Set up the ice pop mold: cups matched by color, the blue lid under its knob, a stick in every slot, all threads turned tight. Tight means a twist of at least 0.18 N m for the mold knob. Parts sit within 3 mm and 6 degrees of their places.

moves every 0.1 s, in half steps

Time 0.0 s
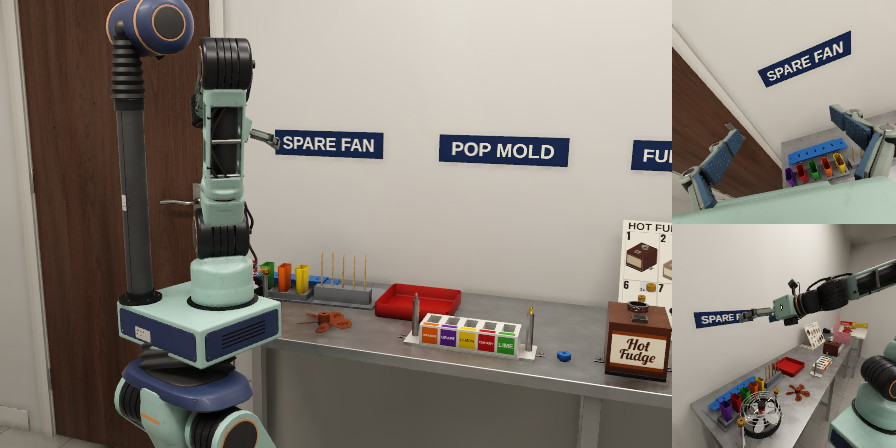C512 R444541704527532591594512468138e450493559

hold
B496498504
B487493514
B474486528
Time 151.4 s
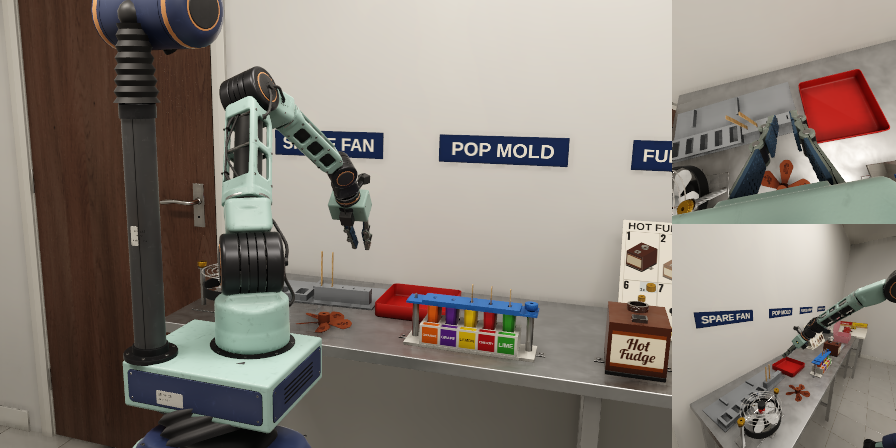C512 R515607693520577561595500469023e456509588

R426514571500498500500
R432514567
R448514551
R468510534500498500500
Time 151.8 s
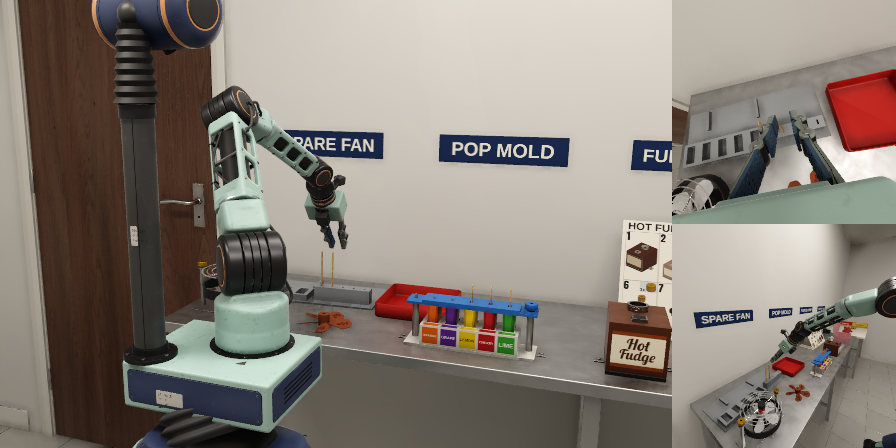C512 R500610707520577560595499469023e445518596

R486504515
hold
hold
hold
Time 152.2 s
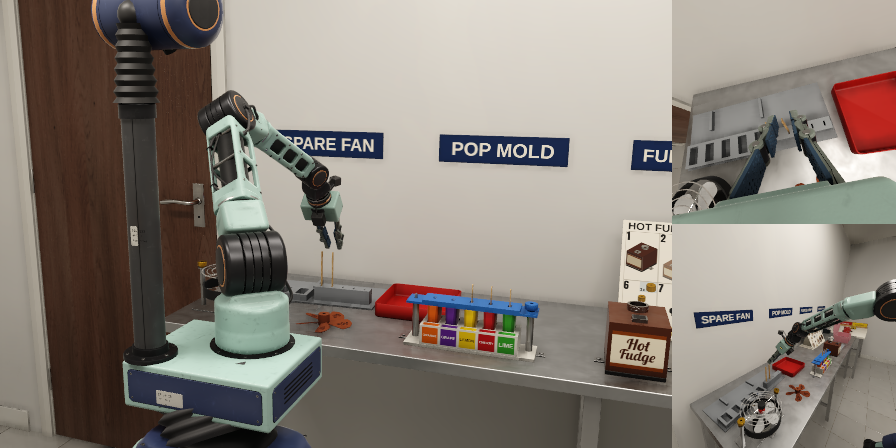C512 R498611709519577560595499470023e444520597

R500500500
hold
R499506506
R496516515
R496528518
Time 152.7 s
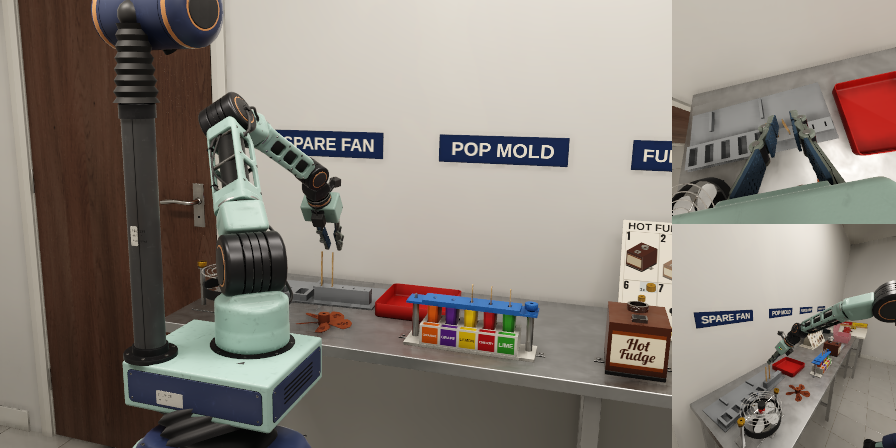C512 R498612710519577560595500470023e444521598

R498536514
R499536506
R500530503
R500520500
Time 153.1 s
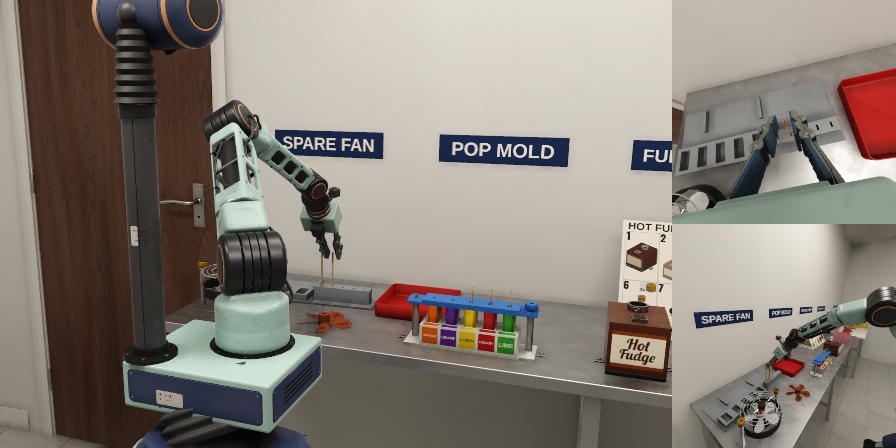C512 R498620712519577560595499470023e446525601

hold
R502500499
hold
R500500500501500502477
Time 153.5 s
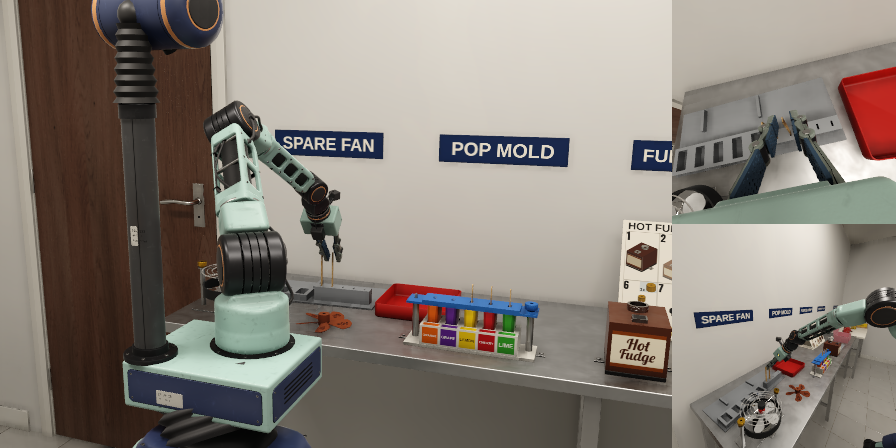C512 R498621712519577561595500470023e446525602

hold
hold
hold
hold
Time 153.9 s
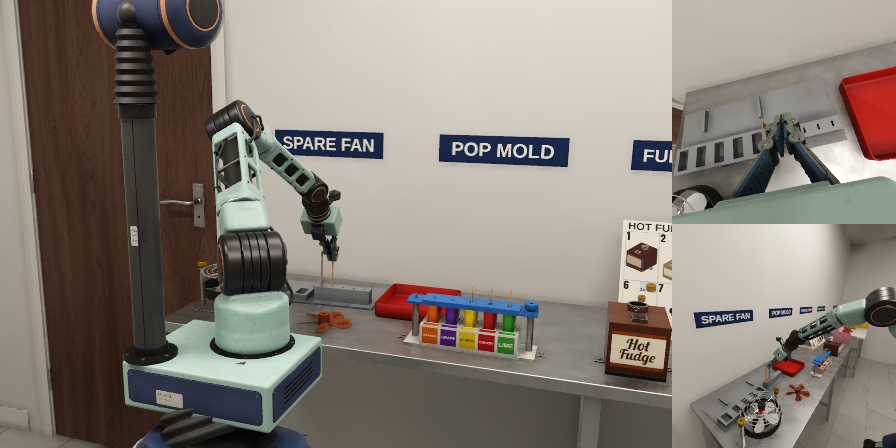C512 R498621712519577561595500470001e447525602

hold
hold
hold
R500482500
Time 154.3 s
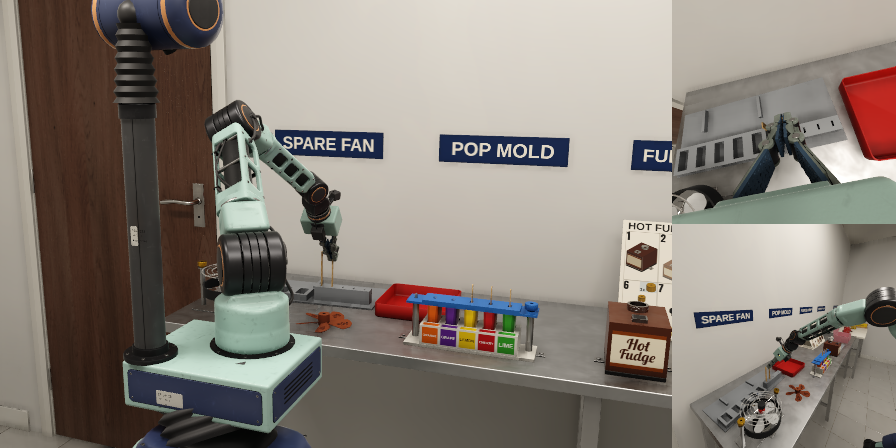C512 R498621712519577561595500470001e447525602

R500464500
R500452500
R502454499
R517452485
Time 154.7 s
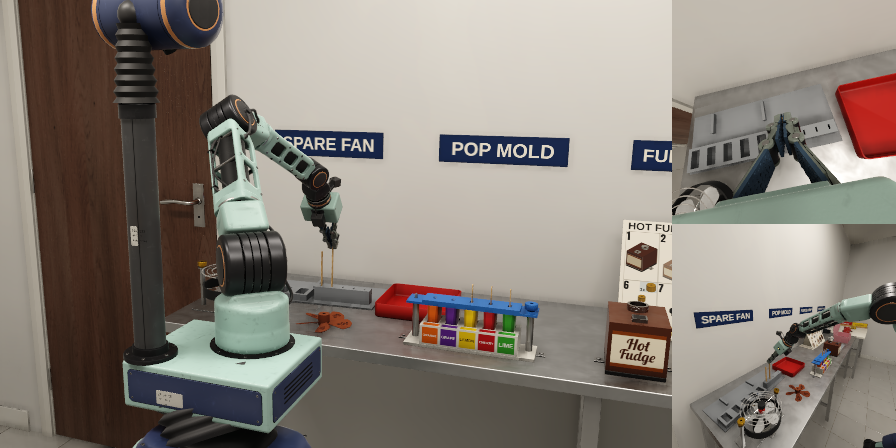C512 R498611711519577561595500470001e445522599

R535456470
R555460453500500500500
R571462441500502500500
R576466435
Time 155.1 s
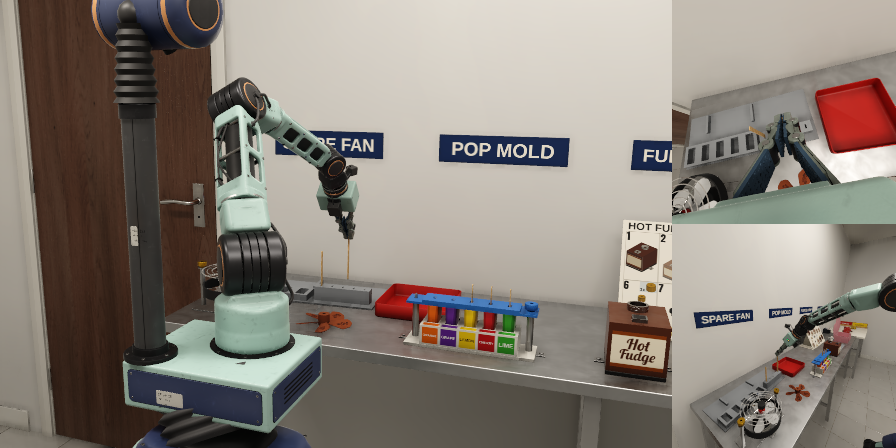C512 R509603702519577561595500470001e450513592

R576470432
R575474433
R579472432499502498500
R581472431
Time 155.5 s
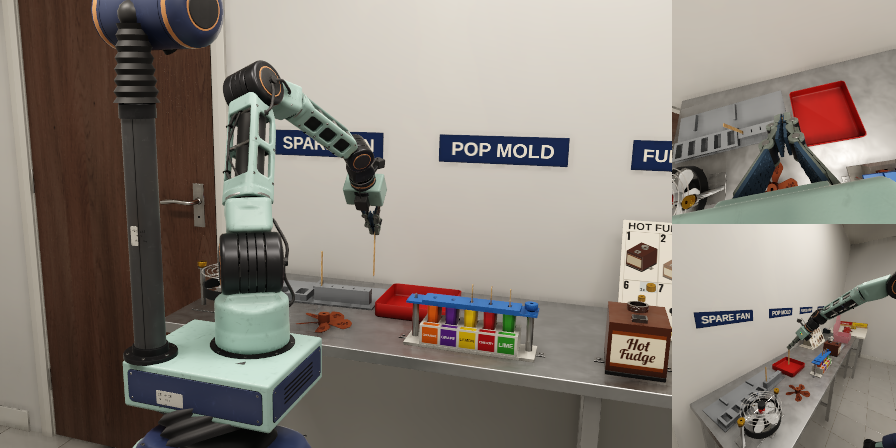C512 R528595685520577561595500469001e460505584

R579476432
R578476433500502500500
R579476432
R575478430502504499500
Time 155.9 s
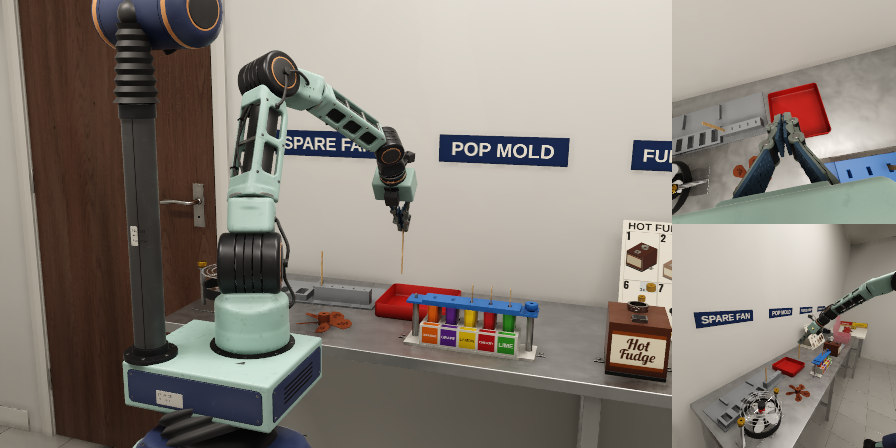C512 R545590670521576561595500468001e468500577

R573480427502504499500
R568484423500504500500
R565492416500504500500
R557500412
